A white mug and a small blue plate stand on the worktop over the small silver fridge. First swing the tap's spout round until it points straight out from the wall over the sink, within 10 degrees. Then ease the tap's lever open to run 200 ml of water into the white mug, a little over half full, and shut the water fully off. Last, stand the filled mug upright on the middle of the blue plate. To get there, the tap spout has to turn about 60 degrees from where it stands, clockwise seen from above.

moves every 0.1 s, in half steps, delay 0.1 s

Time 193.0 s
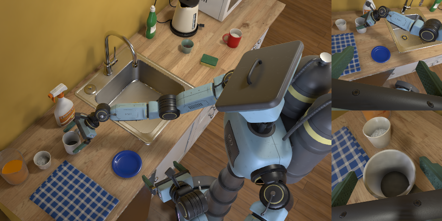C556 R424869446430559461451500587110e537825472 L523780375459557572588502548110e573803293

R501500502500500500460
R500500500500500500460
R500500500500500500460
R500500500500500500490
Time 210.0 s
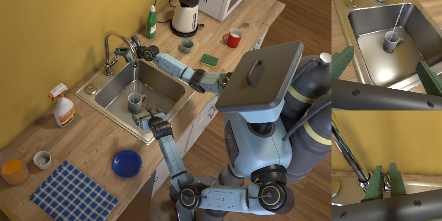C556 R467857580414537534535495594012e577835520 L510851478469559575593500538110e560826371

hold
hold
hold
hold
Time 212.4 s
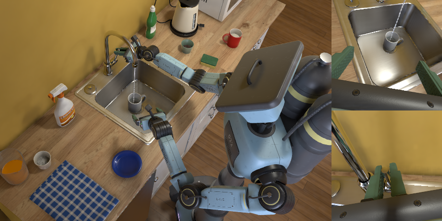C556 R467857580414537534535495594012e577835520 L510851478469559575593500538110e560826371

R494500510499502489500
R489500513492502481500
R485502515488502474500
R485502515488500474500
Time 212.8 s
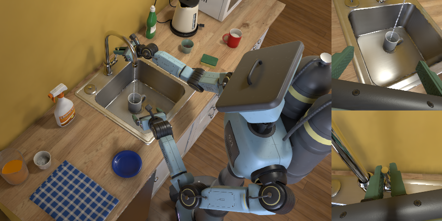C556 R466857581418548531535499594012e572831522 L511851478469559575592500538110e561826371

R487502514491500475500
R489502513493500479500
R488502511497500486500
R491502512
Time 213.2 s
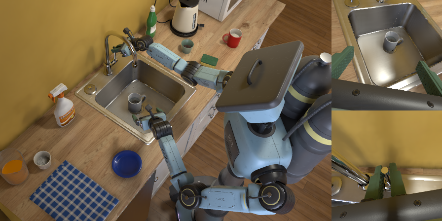C556 R463858583425560526535502594012e564824524 L511851478469559575592500538110e561826371

R492500511504500495500
hold
hold
R492500511
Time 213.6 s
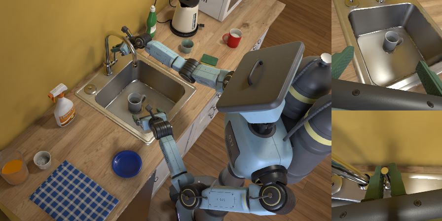C556 R463858583426563525535503594012e563823525 L511851478469559575592500538110e561826371

hold
R497500506510502501500
R502500504513502507500
R508500498516502512500
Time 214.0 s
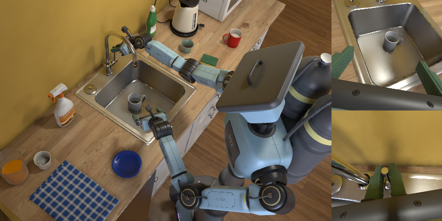C556 R463858583426561526535502594012e565824524 L510851478469559575593500538110e560826371

R513500495519502515500
R511500496519500515500
R509500500515500510500
R505500502
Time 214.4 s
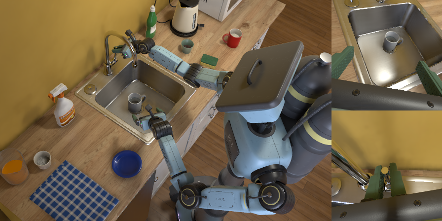C556 R465857581419550530534499594012e572831522 L510851478469559575593500538110e560826371

R504500503507502501500
hold
hold
hold
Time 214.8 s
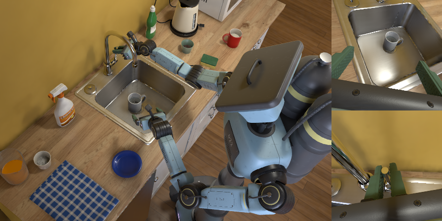C556 R465857581418548531535498594012e572831522 L510851478469559575593500538110e560826371

hold
hold
R500502504
R497502506503502494500
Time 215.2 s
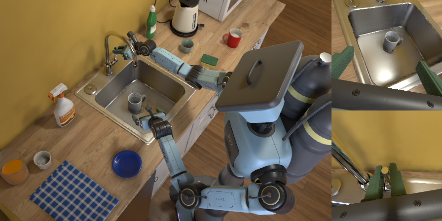C556 R465857581418548531535498594012e572831522 L510851478469559575593500538110e561826371

R494502510498502488500
R491502509496500484500
R492502511495500482500
R491502509496500484500
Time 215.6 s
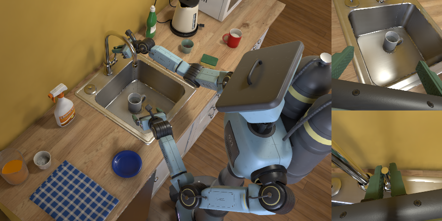C556 R464857582422556528535501594012e568827524 L511851478469559575592500538110e561826371

R493502508497500486500
R491502509
R492502511503500494500
R492502511504500495500
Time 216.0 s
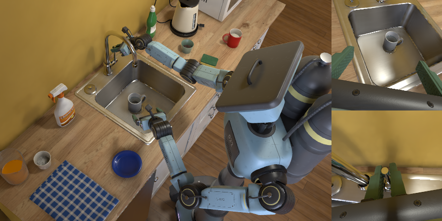C556 R463858583426561526535502594012e564823525 L511851478469559575592500538110e561826371

hold
hold
R497504504500500500500
hold
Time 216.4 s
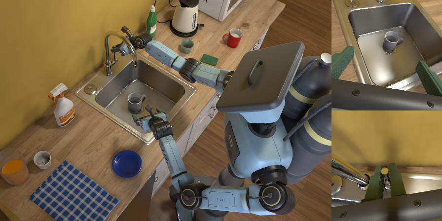C556 R463858583426562525535503594012e564823525 L511851478469559575593500538110e561826371

R497504504
hold
R498502501500500500500
hold
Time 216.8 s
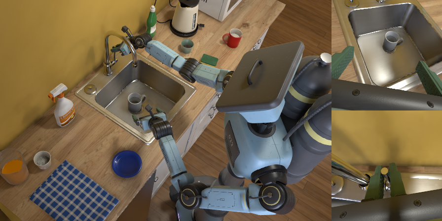C556 R463858583425562524534505594012e564823525 L511851478469559575593500538110e560826371

hold
hold
R498502501502500499527
hold
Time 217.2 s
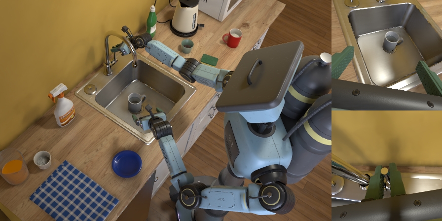C556 R463858583425562524534505594012e564823525 L511851478469559575593500538110e560826371

hold
hold
hold
R505494502506502499500 L502496495
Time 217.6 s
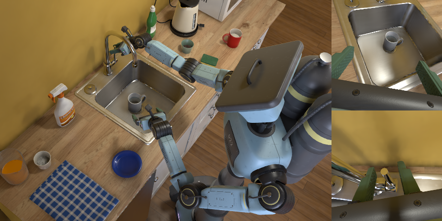C556 R463858583426562524534505594039e564823525 L510851478469559575593500538110e560826371

R511488503510502497500 L501490486
R528480494 L502476467
R551474481502500499511 L505464447
R571494471 L507452430500498500500
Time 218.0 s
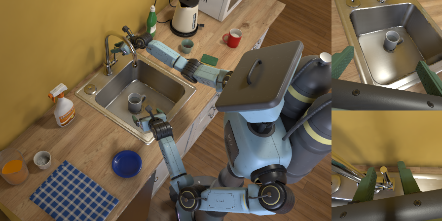C556 R467855582427562528535500594039e572827526 L511847473469559575592500538110e559827364

R578530467500498500524e583550485 L510446422
R576556461499494498500e582550476 L510444417500498500500
R574562453501488497529 L509444416500498500500
R574560444501482497500 L509442416500496500500
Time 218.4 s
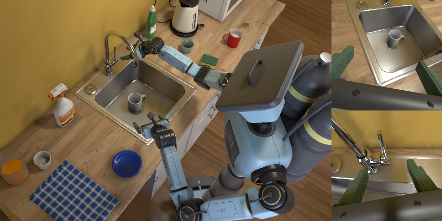C556 R485863573426563524531500595083e590837522 L513834454467559574592501540110e558827349

R571554438498478496524 L510442415
R565558435498474496500 L510444415501498502500
R557566433500474496504 L509444416501498502500
R548574433500474496500 L508442418500498500500
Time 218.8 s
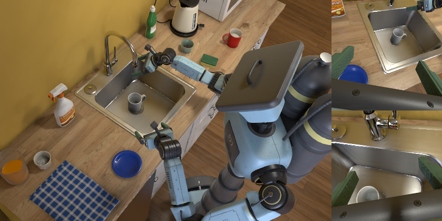C556 R498874561425565513516499599110e607841518 L515823438465558574591501542110e559824334

R537580434500474496500 L509442416500498500500
R528582439498476496500 L509442416500498500500
R523576442498478496500 L509442416500498500500
R519562455500484496500e505510484 L509442416500498500500
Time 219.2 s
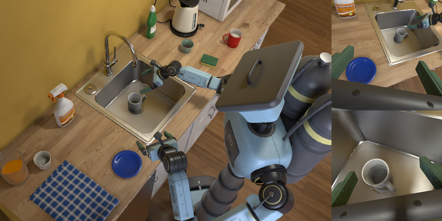C556 R506891547426567499498500600110e613842515 L517811420464558573590502543110e560818319

R512542473501490497500e500508487 L509444416500498500500
R505522484499494498500e499504494 L509446420500498500500
L508450427500498500500
L506460444
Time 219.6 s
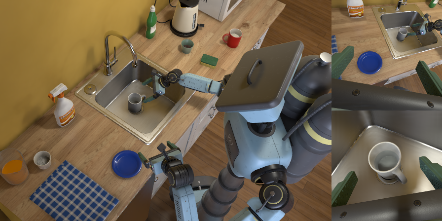C556 R508899541427568493491500600110e613843513 L520799402462557573589502545110e565811307

L503474464
L502488483
L499496494
hold
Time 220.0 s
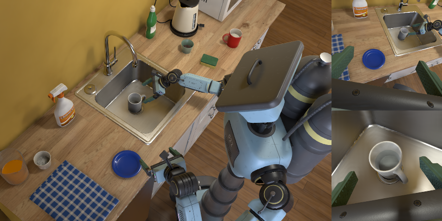C556 R508899541427568493491500600110e613843513 L520794396462558572589502545110e566809303

L498500501501498502500
hold
L500500500500500500500
L500500500
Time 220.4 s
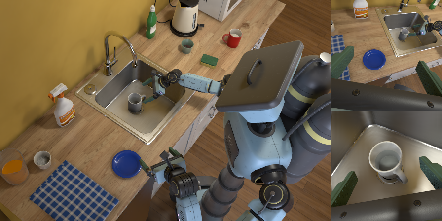C556 R508899541427568493491500600110e613843513 L520794396461557572589502546110e566809303

hold
hold
hold
R502500499
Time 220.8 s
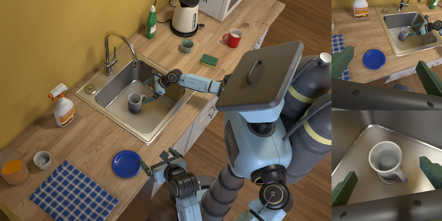C556 R508899541427568493491500600110e613843513 L520794396461557572589502546110e566809303

hold
hold
R499502498
R495510498
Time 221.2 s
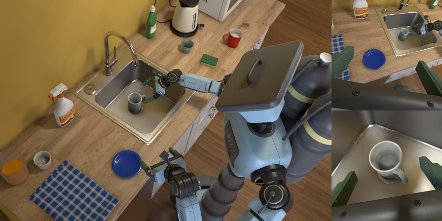C556 R508899541427568493491500600110e613843513 L520794396461557572589502546110e566809303

R486520499
R473534496
R464546497
R459550495
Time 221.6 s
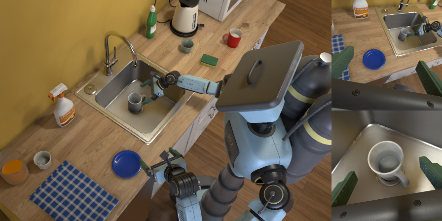C556 R503906540427568493491500600110e606845512 L520794396461557572589502546110e566809303

R459546495
R463540495
R469534497
R476526497
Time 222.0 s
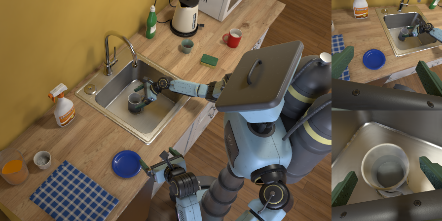C556 R495915540427568493491500600110e594846510 L520794396461557572589502546110e566809303

R480518497
R490510499
hold
hold
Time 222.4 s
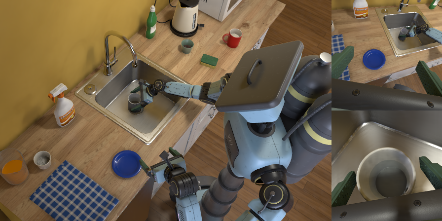C556 R492917539427568493491500600110e590846509 L520794396461557572589502546110e566809303

R500500500500500500460
R500500500500500500460
R500500500500500500460
R500500500500500500460
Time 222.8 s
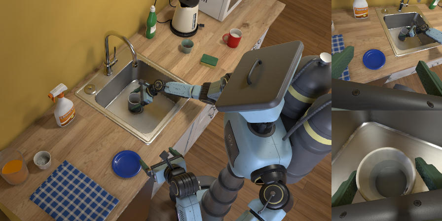C556 R492917539427568493491500600079e590846509 L520794396461557572589502546110e566809303

R500500500500500500460
R500500500500500500490
R500500500500500500490
R500500500500500500490
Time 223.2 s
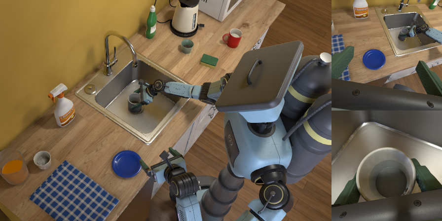C556 R492917539427568493491500600079e590846509 L520794396461557572589502546110e566809303

hold
hold
hold
hold
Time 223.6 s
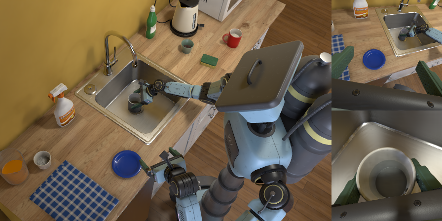C556 R492917539427568493491500600079e590846509 L520794396461557572589502546110e566809303

hold
R500490500
R500478500
R498456501
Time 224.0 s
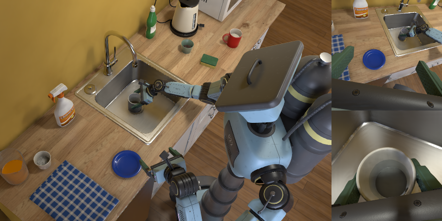C556 R492915539427568493491500600079e591846510 L520794396461557572589502546110e566809303

R497440495e533498510
R496426475e537502501
R496422455500498500500e537506493
R499422439500494500500
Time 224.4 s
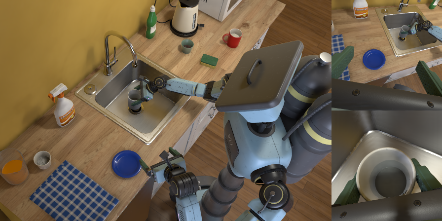C556 R492903536428569493491500600079e599846510 L520794396461557572589502546110e566809303

R504426432501490502500
R512426430499484503500
R515426428498480501500
R518428429500478500500
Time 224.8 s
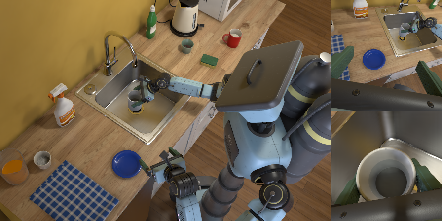C556 R494888521428568487482500598079e607846511 L520794396461557572589502546110e566809303

R519428426501478502500
R518434420499476503500
R513440415498476501500e504498503
R506450410500478500500
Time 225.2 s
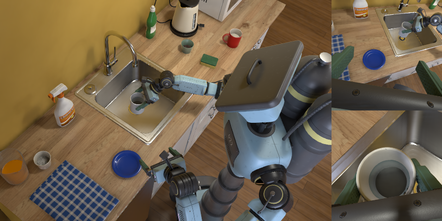C556 R498874505431568476467500594079e610844512 L520794396461557572589502546110e566809303

R500458404500480500500
R496470400498480501500
R491478400498482501500
R487484400500484500500
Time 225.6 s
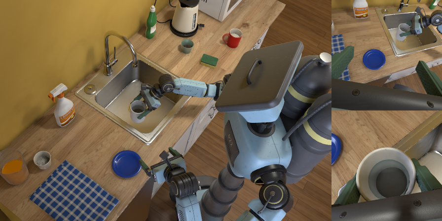C556 R498866485435568466453500588079e605846510 L520794396461557572589502546110e566809303

R485488401500484500500e459518467
R484490399500484500500
R486490398500486500500
R487490400500486500500
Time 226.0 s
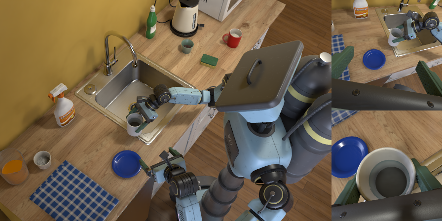C556 R495864463440569459444500583079e596850503 L520794396461557572589502546110e566809303

R487490400498484501500
R485490401498484501500e455512451
R487490400500486500500
R488496406500486500500
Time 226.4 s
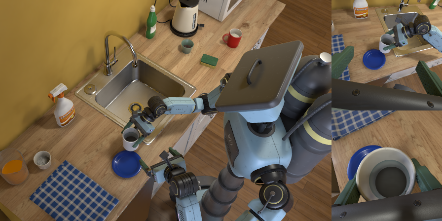C556 R492862442444568453435500576079e586852492 L520794396461557572589502546110e566809303

R490504419500488500500
R494522447500492500500
R498536471500496500500
R500536491
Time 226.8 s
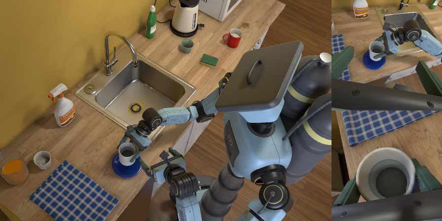C556 R490867426448568449429499571079e582853486 L520794396461557572589502546110e566809303

R502524499
R501510502
hold
hold
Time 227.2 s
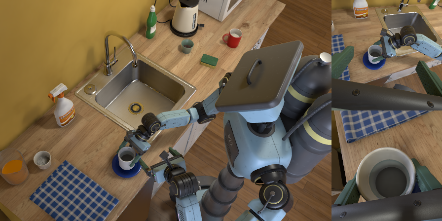C556 R490870426448568449429499571079e583853486 L520794396461557572589502546110e566809303

hold
hold
R500500500
R500504500
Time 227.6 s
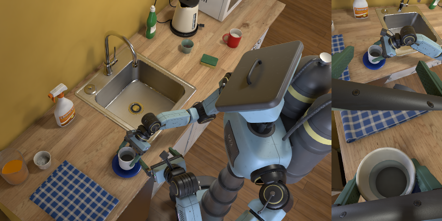C556 R490870426448568449429500571079e583853486 L520794396461557572589502546110e566809303

R503506501
R503508501
R501510502
R500510500
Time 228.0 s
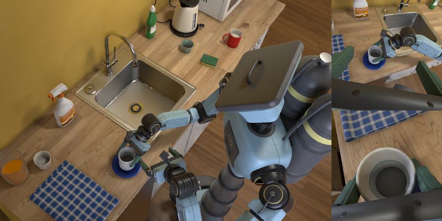C556 R490872426448568449429500571079e584853486 L520794396461557572589502546110e566809303

R500508500
R503498501
hold
hold
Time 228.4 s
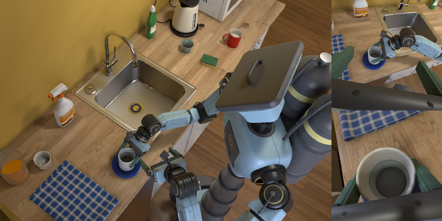C556 R490873426448568449429500571079e584853486 L520794396461557572589502546110e566809303

hold
hold
hold
R499500498500500500532
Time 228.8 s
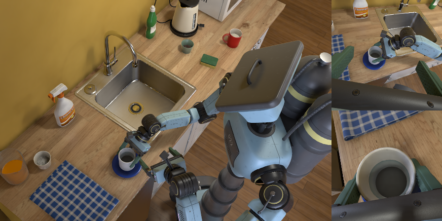C556 R490873426448568449429500571079e584853486 L520794396461557572589502546110e566809303

hold
R500500500
hold
R501500502
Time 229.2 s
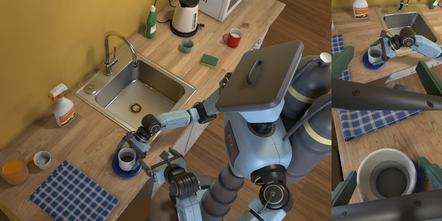C556 R490873426448568449429500571110e584853486 L520794396461557572589502546110e566809303

R506492506
R513480511
R523460522
R531444531
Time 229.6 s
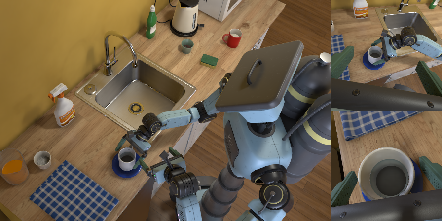C556 R492870428448568449429500571110e585853489 L520794396461557572589502546110e566809303

R535430535
R535422535
R533420532
R530424529e492490523
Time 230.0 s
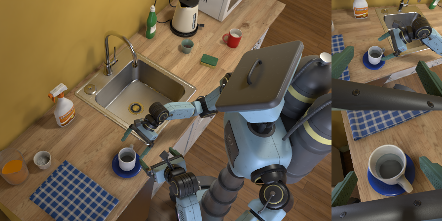C556 R499855435448568449430499571110e586851496 L520794396461557572589502546110e566809303

R521442523e492494514
R511466512
R505484504
R501494502
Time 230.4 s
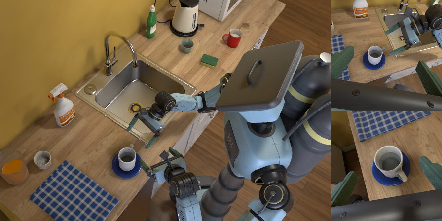C556 R503844439448568449429500571110e584850498 L520794396461557572589502546110e566809303

hold
hold
hold
hold
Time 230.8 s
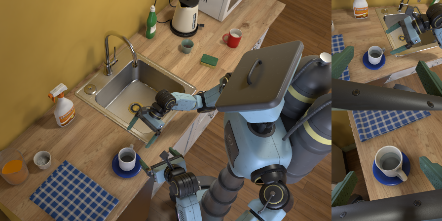C556 R503844440448568449429500571110e584850498 L520794396461557572589502546110e566809303

hold
hold
hold
hold
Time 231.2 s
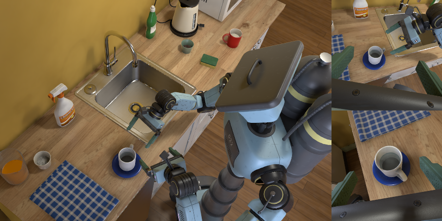C556 R503844440448568449429500571110e584850498 L520794396461557572589502546110e566809303

hold
hold
hold
hold
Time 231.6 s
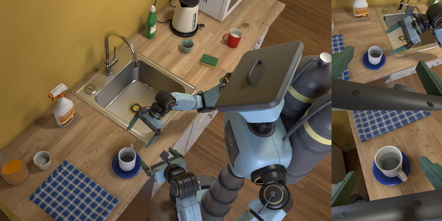C556 R503844440448568449429500571110e584850498 L520794396461557572589502546110e566809303

hold
hold
hold
hold
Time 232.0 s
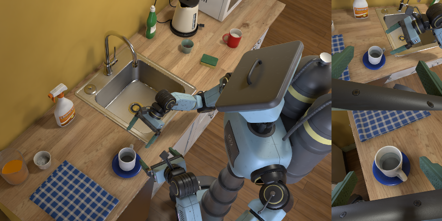C556 R503844440448568449429500571110e584850498 L520794396461557572589502546110e566809303

done
